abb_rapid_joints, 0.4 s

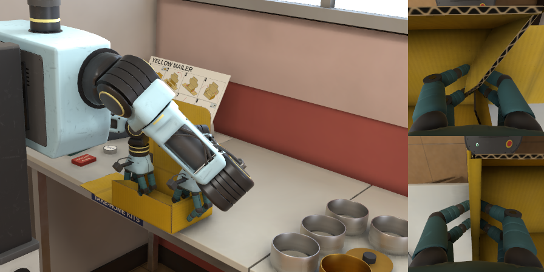R joints 32 36 -61 106 45 -91 -32, 388 -135 818, 0 0 -100, 1 100 0, 4, tips 19 -12 127, 19 8 127, -19 8 127, -19 -12 128. L joints 35 26 -68 96 43 -88 -31, 392 76 795, -1 -2 -100, 4 100 -2, 0, tips 19 -1 127, 19 -16 127, -19 -6 125, -19 9 127. Torso joints 760. Base. Camera -592 -978 1520, 72 60 -35, 65 -76 6
T_ROB_R: MoveAbsJ [31.8,36.3,-60.9,105.8,44.8,-90.7,-32.4], vmax, fine, tool0;
T_ROB_R: g_MoveTo 3.6;
T_ROB_R: Set_thumb [18.7,-12.0,127.4];
T_ROB_R: Set_index [18.6,7.7,127.0];
T_ROB_R: Set_middle [-18.6,7.7,126.9];
T_ROB_R: Set_ring [-18.6,-12.0,128.0];
T_ROB_L: MoveAbsJ [35.5,26.4,-67.5,96.4,43.2,-87.6,-31.4], vmax, fine, tool0;
T_ROB_L: g_MoveTo 0.0;
T_ROB_L: Set_thumb [19.2,-1.5,127.1];
T_ROB_L: Set_index [18.6,-16.4,127.1];
T_ROB_L: Set_middle [-18.6,-6.0,125.5];
T_ROB_L: Set_ring [-18.6,8.8,126.7];
Set_torso [760.3];
Set_base [0.0,0.0,0.0];

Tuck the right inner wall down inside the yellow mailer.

T_ROB_R: MoveAbsJ [32.1,36.3,-60.7,105.9,45.1,-91.1,-32.6], vmax, fine, tool0;
T_ROB_R: g_MoveTo 0.0;
T_ROB_R: Set_thumb [18.7,-2.8,123.4];
T_ROB_R: Set_index [18.6,-5.9,119.9];
T_ROB_R: Set_middle [-18.6,-6.3,119.9];
T_ROB_R: Set_ring [-18.6,7.3,117.8];
T_ROB_L: MoveAbsJ [35.0,25.9,-68.5,95.0,42.0,-86.6,-31.3], vmax, fine, tool0;
T_ROB_L: Set_thumb [21.1,-13.9,119.9];
T_ROB_L: Set_index [18.1,-4.0,124.7];
T_ROB_L: Set_middle [-18.6,6.9,118.4];
T_ROB_L: Set_ring [-18.6,-3.3,121.1];
Set_torso [759.5];
